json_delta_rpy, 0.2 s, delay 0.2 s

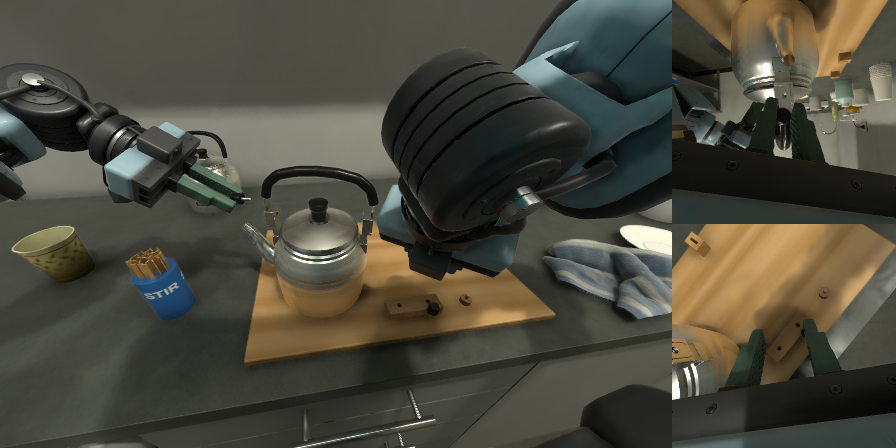R 361 -206 141, 39 -41 -83, -73 -69 0, 39. L 510 53 190, -18 -80 -57, 89 -39 26, 16. Base. Head -15 34. Camera 179 -23 346, 80 -21 -56, -26 -97 0

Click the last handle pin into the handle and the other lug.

{"right": {"position": {"x": -3.0, "y": -5.5, "z": -20.0}, "rotation": {"roll": -0.1, "pitch": 0.4, "yaw": -7.0}}, "left": {"grip": 0.00}}
